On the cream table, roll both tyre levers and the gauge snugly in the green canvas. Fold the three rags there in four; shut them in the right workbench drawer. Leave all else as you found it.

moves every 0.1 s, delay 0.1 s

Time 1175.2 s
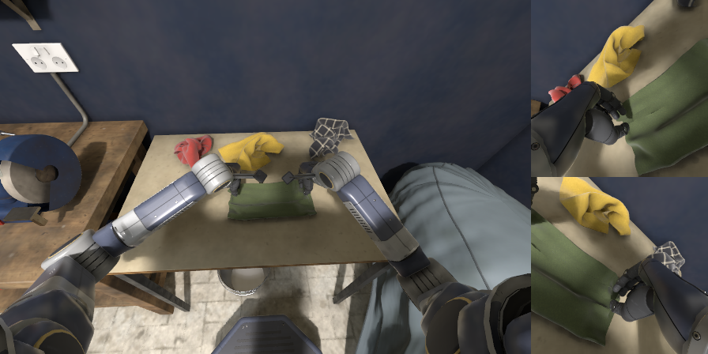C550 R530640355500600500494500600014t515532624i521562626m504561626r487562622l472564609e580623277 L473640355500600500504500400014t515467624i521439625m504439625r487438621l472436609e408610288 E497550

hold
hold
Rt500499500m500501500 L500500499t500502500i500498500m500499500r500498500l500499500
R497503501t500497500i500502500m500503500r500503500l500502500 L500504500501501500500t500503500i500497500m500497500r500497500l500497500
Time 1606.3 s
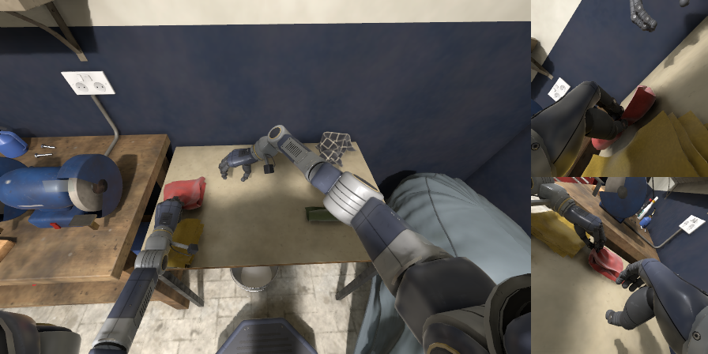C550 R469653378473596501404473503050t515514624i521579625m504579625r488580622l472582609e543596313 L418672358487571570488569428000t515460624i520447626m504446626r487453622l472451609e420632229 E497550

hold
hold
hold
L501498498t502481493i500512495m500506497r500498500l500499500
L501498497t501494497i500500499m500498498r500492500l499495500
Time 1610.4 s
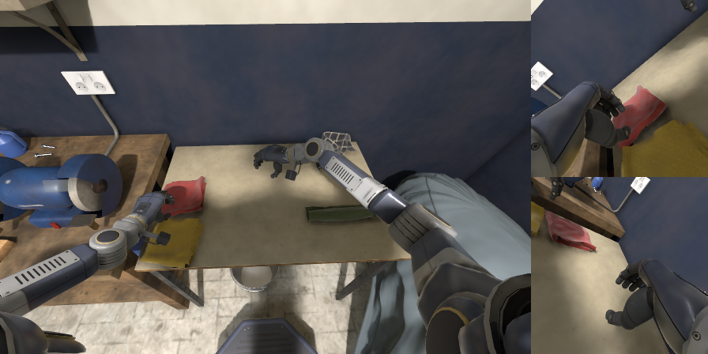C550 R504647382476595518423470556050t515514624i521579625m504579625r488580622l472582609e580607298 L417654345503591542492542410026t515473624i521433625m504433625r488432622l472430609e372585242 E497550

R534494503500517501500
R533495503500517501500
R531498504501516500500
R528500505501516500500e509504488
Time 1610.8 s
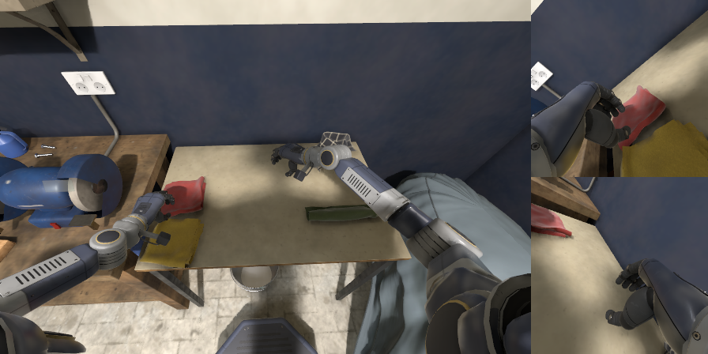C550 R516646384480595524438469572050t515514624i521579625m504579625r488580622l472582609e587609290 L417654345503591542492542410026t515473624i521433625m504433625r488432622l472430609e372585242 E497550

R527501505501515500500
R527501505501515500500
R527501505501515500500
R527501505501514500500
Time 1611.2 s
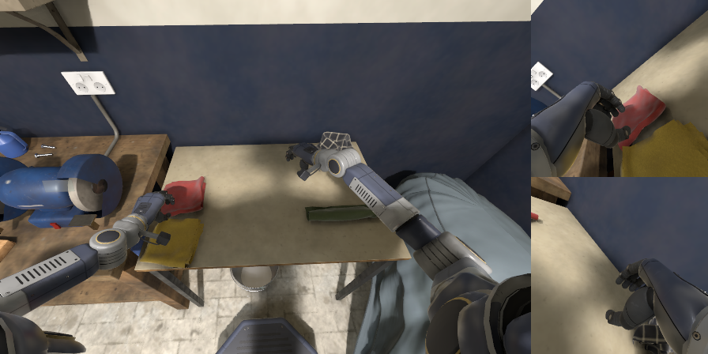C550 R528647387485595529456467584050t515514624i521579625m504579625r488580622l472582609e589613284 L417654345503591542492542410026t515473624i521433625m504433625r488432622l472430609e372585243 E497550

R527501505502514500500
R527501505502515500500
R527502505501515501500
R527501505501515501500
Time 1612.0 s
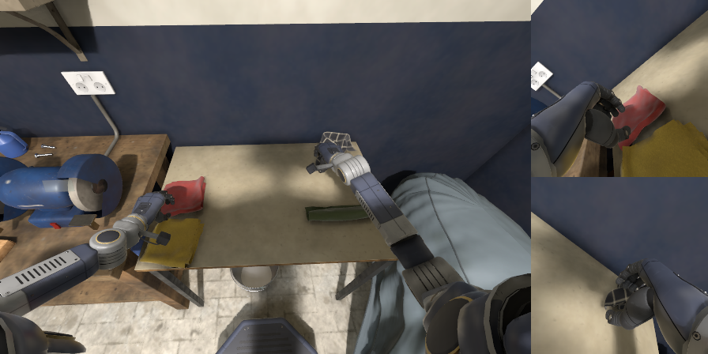C550 R552648392499593537497463593050t515514624i521579625m504579625r488580622l472582609e583622277 L417654345503591542492542410026t515473624i521433625m504433625r488432622l472430609e372584243 E497550

R519503504502510500500
R512505502503507499500
R508505502503506499500
R507505502502505500500
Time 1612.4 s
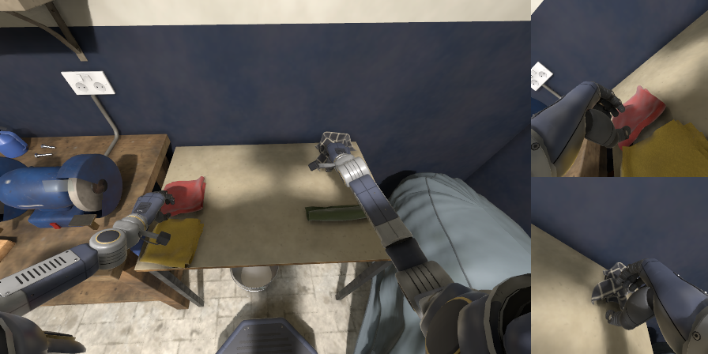C550 R559650394504592540510460591050t515514624i521579625m504579625r488580622l472582609e579624276 L417654345503591542492542410026t515473624i521433625m504433625r488432622l472430609e372584243 E497550

R505502501501503500500
hold
R500500499
hold
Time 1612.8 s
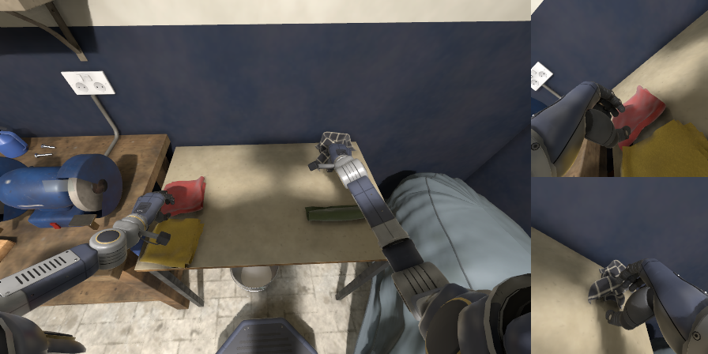C550 R560651394505592540511460591050t515514624i521579625m504579625r488580622l472582609e579624276 L417654345503591542492542410026t515473624i521433625m504433625r488432622l472430609e372584243 E497550

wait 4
R500499500
hold
hold
hold
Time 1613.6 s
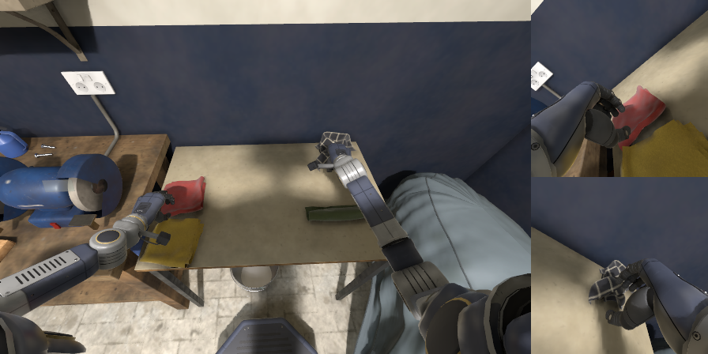C550 R559651395505592540511460591050t515514624i521579625m504579625r488580622l472582609e578624276 L417654345503591542492542410026t515473624i521433625m504433625r488432622l472430609e372584243 E497550

L501499500
L504496502501501500500
L509492506503503499500
L517487511505505497500
L523482515506508496500e502505510
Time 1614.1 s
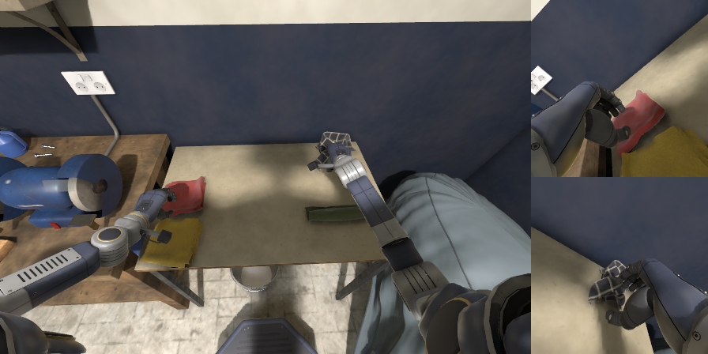C550 R559651395505592540511460591050t515514624i521579625m504579625r488580622l472582609e579624276 L423650349509588546488547413026t515473624i521433625m504433625r488432622l472430609e372586244 E497550

L528478517508510496500e503506513
L533474518509511495500e505511512
L538471518509513495500e507516512
L541470516510515495500e509518514
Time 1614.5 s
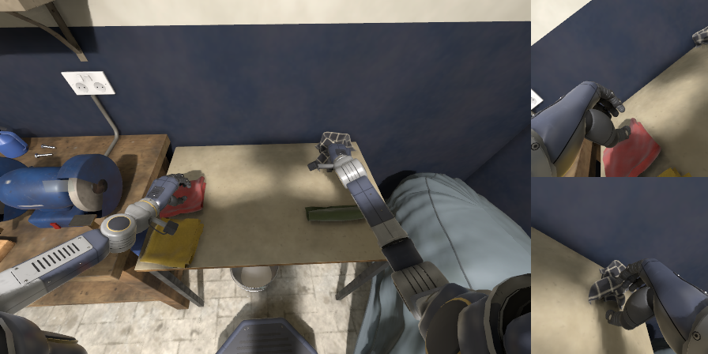C550 R559651395505592540511460591050t515514624i521579625m504579625r488580622l472582609e578624276 L438638358524581554476559423026t515473624i521433625m504433625r488432622l472430609e374590249 E497550

L542470514509516496500
L542471511508516497500
L540473509507515498500
L536477507505513500500e515521516
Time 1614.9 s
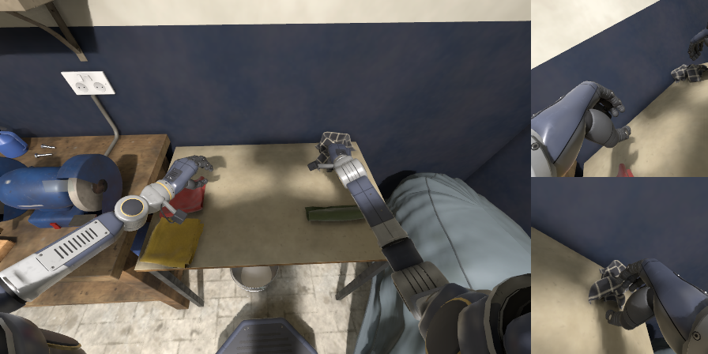C550 R559651395505592540511460591050t515514624i521579625m504579625r488580622l472582609e578624276 L455628362538574555464567435026t515473624i521433625m504433625r488432622l472430609e378597256 E497550

L531482506503512502500e518523516
L525489506500509503500e520525514
L519493507498506505500e522524514
L511498509496502506500e523522513
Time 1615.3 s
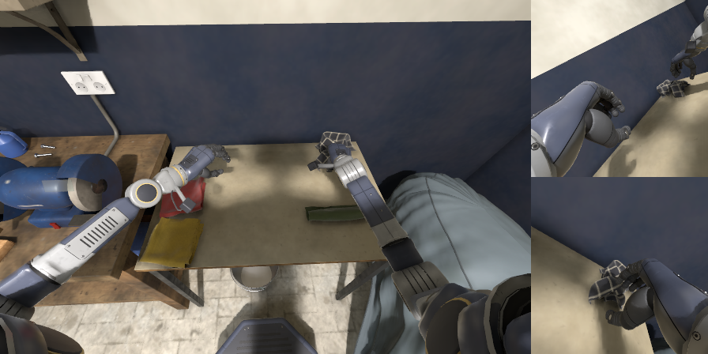C550 R559651395505592540511460591050t515514624i521579625m504579625r488580622l472582609e578624276 L466622365542576549451565442026t515473624i521433625m504433625r488432622l472430609e386607262 E497550

L503504511494498506500e523521512
R500500498 L496509512492495507500e523520511
L489511512491491507500e523518509
L483514512490487507500e523516507
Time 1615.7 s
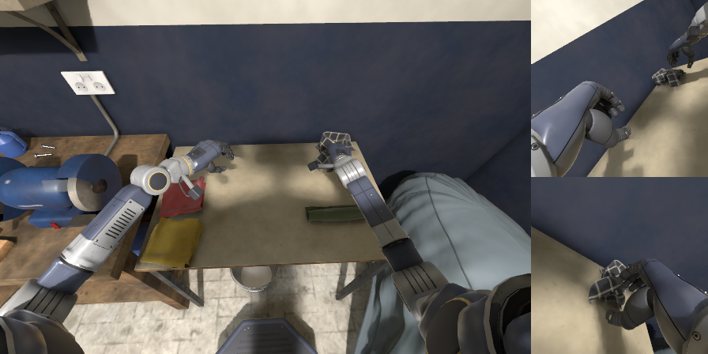C550 R559651394505592540511460591050t515514624i521579625m504579625r488580622l472582609e578624275 L464626370531585542450553431026t515473624i521433625m504433625r488432622l472430609e396615266 E497550

L478517510489485506500e523515506
L475518508489483505500e522514504
L472519505489482505500e521513503
L471519502489481504500e519511502
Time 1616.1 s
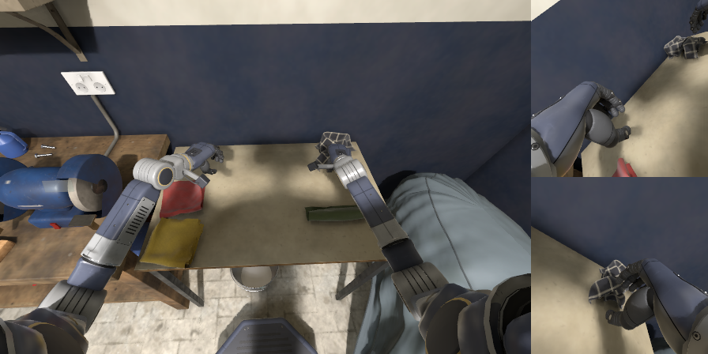C550 R559651394505592540511460591050t515514624i521579625m504579625r488580622l472582609e578624275 L453635374515593532466535413026t515473624i521433625m504433625r488432622l472430609e406622268 E497550

L472518499490481503500e517510502
L473516497491482503500e515508501
L475515495492484503500e513506501
L479513494493486502500e511505500
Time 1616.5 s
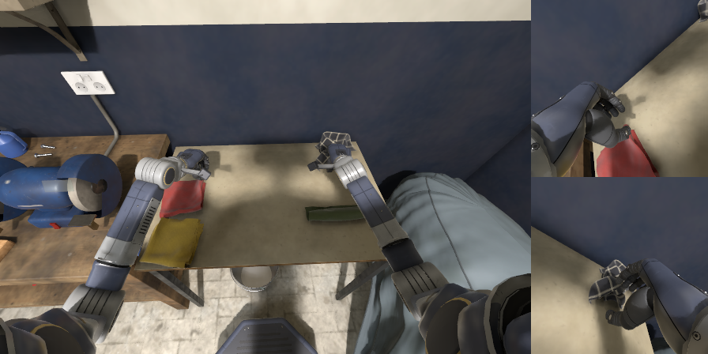C550 R559651394505592540511460591050t515514624i521579625m504579625r488580622l472582609e578624275 L440643373504598521491521403026t515473624i521433625m504433625r488432622l472430609e413626267 E497550

L483511494494489502500e509504500
L487507495496491502500e507503501
L492505496497494501500
L496502497
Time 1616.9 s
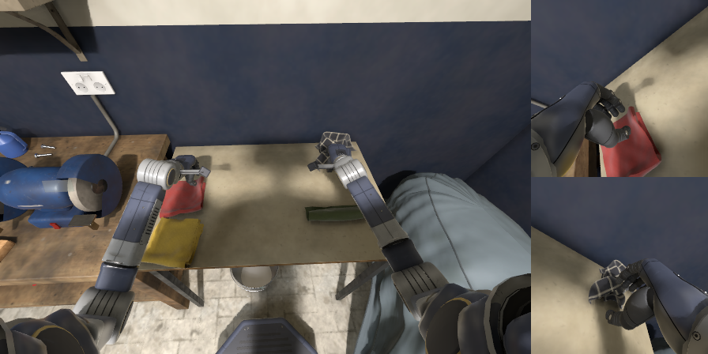C550 R559651394505592540511460591050t515514624i521579625m504579625r488580622l472582609e578624275 L434647371500599514505514401026t515473624i521433625m504433625r488432622l472430609e416627267 E497550

hold
hold
hold
L499502500499499500500t500508500i500492500m500492500r500492500l500492500
L499504501498499500500t500517500i500484500m500484500r500488500l500484500
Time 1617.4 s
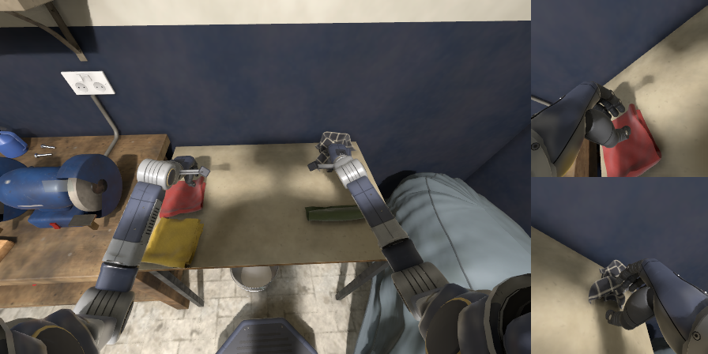C550 R559651394505592540511460591050t515514624i521579625m504579625r488580622l472582609e578624276 L434648371499599512505512401034t515477624i521429625m504429625r488428622l472426609e416627267 E497550

L498505502498499500500t500524500i500477500m500479500r500482500l499478498
L498505502498499500500t500526500i500474500m500476500r500476500l500477495
L498505501498500500500t500520500i500483501m500479500r500482500l500484495
L499504501498500500500t500512499m500487500r500486499l501491496
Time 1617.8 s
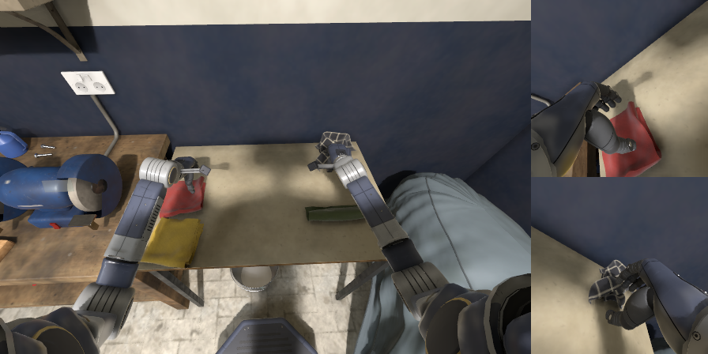C550 R559651394505592540511460591050t515514624i521579625m504579625r488580622l472582609e578624275 L433650372499600509506510401087t515504625i521401626m504403626r488405622l472401605e415626269 E497550

L499504501497499500500i500497500r500492499
L498505501497499500500
L498505502498499500500
L498505502498499500500
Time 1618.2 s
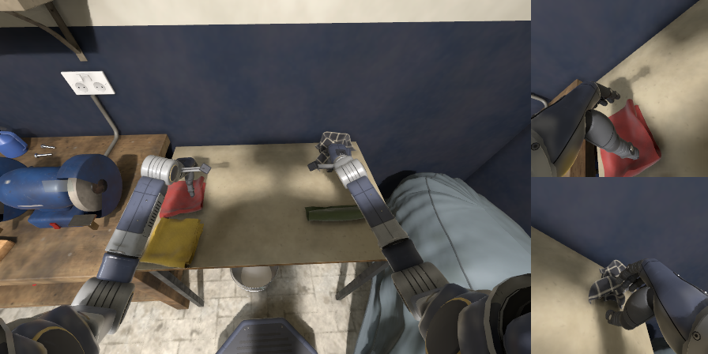C550 R559651394505592540511460591050t515514624i521579625m504579625r488580622l472582609e578624275 L432652373499600505507505400095t515509624i521399626m504398625r488397621l473400604e415625271 E497550

L498505501498500500500
L498505501498500499500
L498505501497499499500
L498505501
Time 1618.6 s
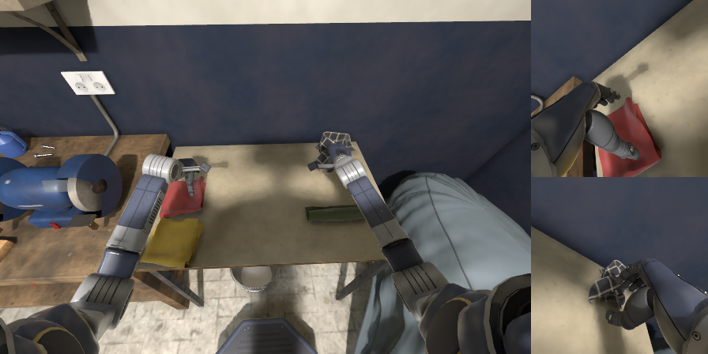C550 R559651394505592540511460591050t515514624i521579625m504579625r488580622l472582609e578624275 L432655374500600501508501400095t515509624i521399626m504398625r488397621l473400604e415624273 E497550

L499507501
L500510499
L500511498
L500511499
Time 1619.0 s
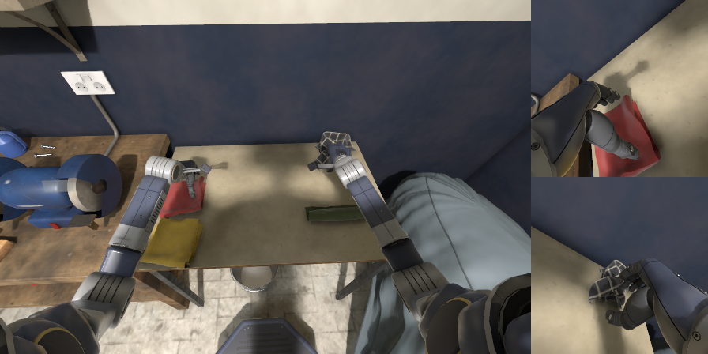C550 R559651394505592540511460591050t515514624i521579625m504579625r488580622l472582609e578624275 L431660374500600501508501400095t515509624i521399626m504398625r488397621l473400604e415625272 E497550

L500511499
L501510499
L500510499
L500510499
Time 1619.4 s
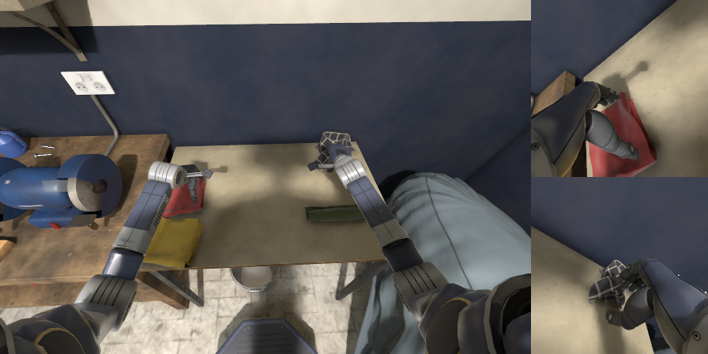C550 R559651394505592540511460591050t515514624i521579625m504579625r488580622l472582609e578624275 L432664374500600501508501400095t515509624i521399626m504398625r488397621l473400604e416626272 E497550

L500510499
L500510499
L500510499
L500509499
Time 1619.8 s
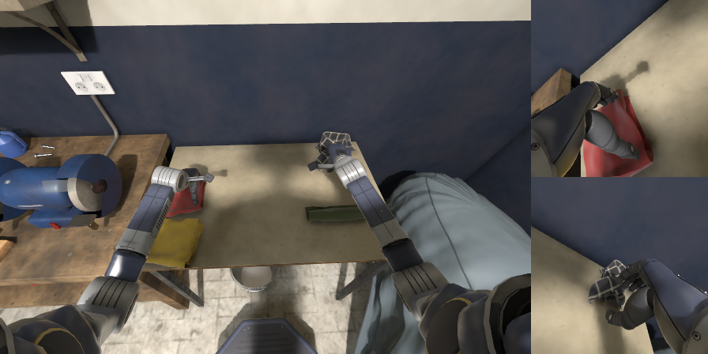C550 R559651394505592540511460591050t515514624i521579625m504579625r488580622l472582609e578624275 L432669374500600501508501400095t515509624i521399626m504398625r488397621l473400604e417626271 E497550

L500509499
L500509499
L500509499500500500500
L500509499
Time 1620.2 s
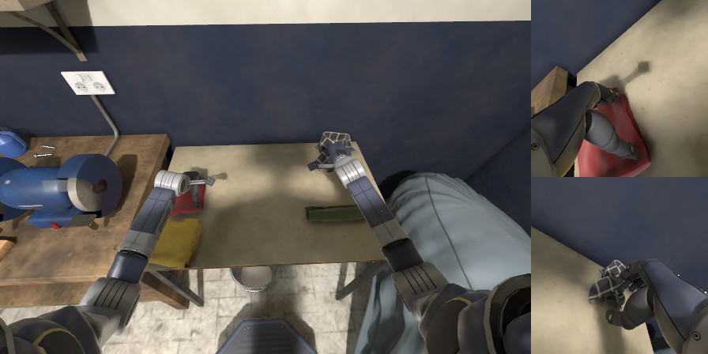C550 R559651394505592540511460591050t515514624i521579625m504579625r488580622l472582609e578624275 L431673374500600501508501400095t515509624i521399626m504398625r488397621l473400604e418627270 E497550

L500505499
hold
Li500498499
hold
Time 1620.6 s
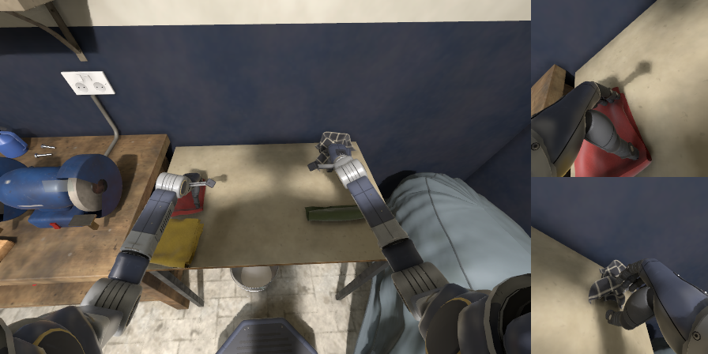C550 R559651394505592540511460591050t515514624i521579625m504579625r488580622l472582609e578624276 L431674374500600501508501400095t515509624i521400626m504398625r488397621l473400604e418627270 E497550

Li500497499m500499500
L500501499
L500502499i500495498
L500503499
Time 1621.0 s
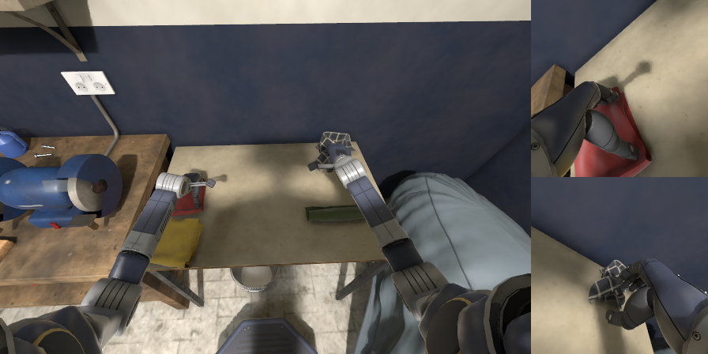C550 R559651394505592540511460591050t515514624i521579625m504579625r488580622l472582609e578624276 L431675374500600501508501400096t515509624i521399626m504398625r488397621l473400604e418627270 E497550

Lt500499500i500496498
L500503499499500500500m501499500
L500504499i500495498
hold
Lt500498500i500494497
Li500494497
Lt501497500i500493496
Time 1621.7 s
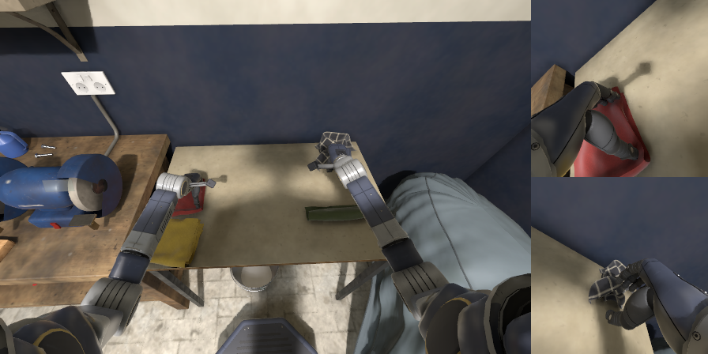C550 R559651395505592540511460591050t515514624i521579625m504579625r488580622l472582609e578624276 L431675375500600501508501400095t515508623i521399626m504397625r488397621l473400604e418627271 E497550

Lt501496501i501493497
L500498499500500500500i501494497
L500491499499500500500i500499500
L499483499t500499500i500504502
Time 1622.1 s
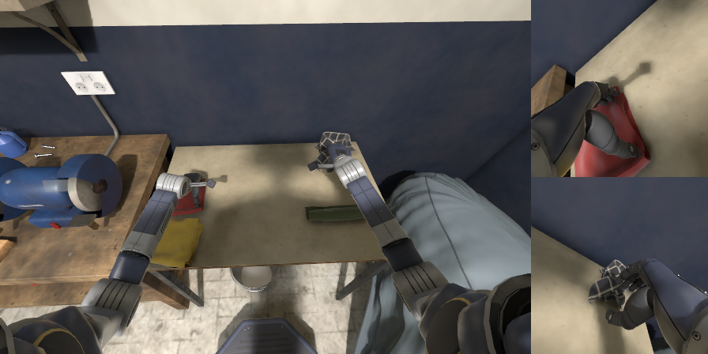C550 R559651394505592540511460591050t515514624i521579625m504579625r488580622l472582609e578624276 L431673374499600501509501400096t515505624i522392623m505397625r488397621l473399604e418627270 E497550

L500477499499500499500t500503500i499506503m500501500
L500476498m499501500
L500476498t500503500
L499478499
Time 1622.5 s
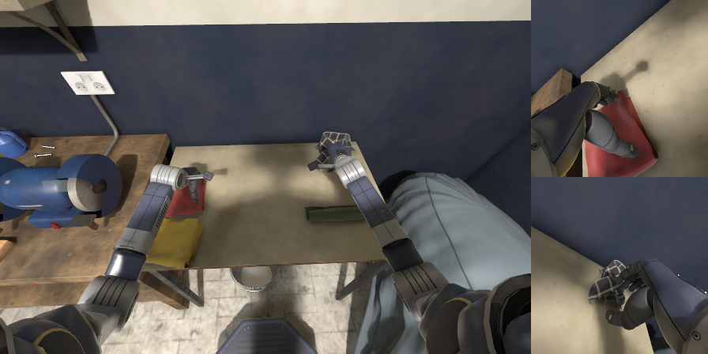C550 R559651394505592540511460591050t515514624i521579625m504579625r488580622l472582609e578624276 L431663374500600500509500400096t515508624i521397625m504397625r488397621l473399604e417626272 E497550

L499487500499500500500
hold
hold
hold
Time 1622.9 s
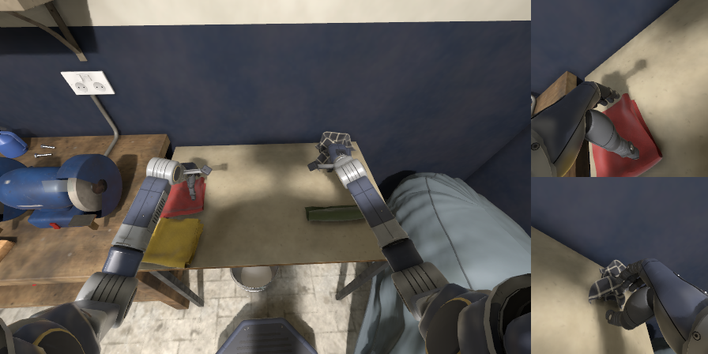C550 R559651394505592540511460591050t515514624i521579625m504579625r488580622l472582609e578624275 L431660374500600499509499400096t515508624i521398625m504397625r488397621l473399604e416625273 E497550

R500499499501501500500t500502500i500499500r500499500l500499500 L503498498501502500500i500499500m500501500r500501500l500501501
R499502498502502500500t500503500r500497500l500497500 L513494498503507500500t500490500i500507500m500510500r500510500l500508504
R497504497504503499500t501510499i500495500m500498500 L524489498505512499500t500487500i500510500m500512500r500512500l500510504
R497505496505504499500t500502500i500499500m500500501 L529486498506514499500i500511500m500512500r500512500
R497505496505504499500t500509499i500495500m500497500 L530486498506514499500t500490499i500510499m500512500r500512500l500509502
